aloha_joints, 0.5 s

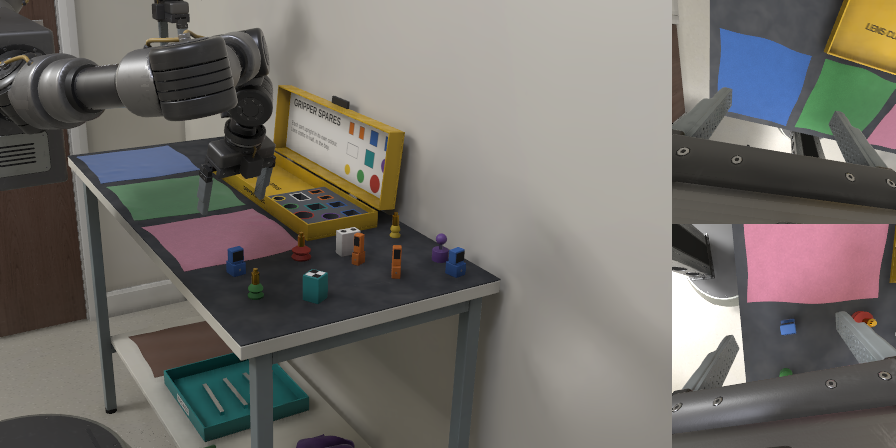R joints 126 71 -120 131 -69 23 54, 371 -349 944, -3 34 -94, 99 14 2, 110. L joints 139 30 -134 91 -74 40 140, 541 329 1093, 0 0 -100, 0 -100 0, 110. Torso joints 662. Base. Camera -215 -1605 1436, 50 78 -36, 85 -53 2
[2.421, 0.521, -2.342, 1.590, -1.299, 0.706, 2.451, 1.00, 2.199, 1.239, -2.093, 2.289, -1.200, 0.398, 0.949, 1.00, 0.662, 0.000, 0.000, 0.000]

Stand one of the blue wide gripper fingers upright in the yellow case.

[2.421, 0.521, -2.342, 1.590, -1.299, 0.705, 2.451, 1.00, 2.197, 1.256, -2.092, 2.296, -1.210, 0.390, 1.012, 1.00, 0.662, 0.000, 0.000, 0.000]
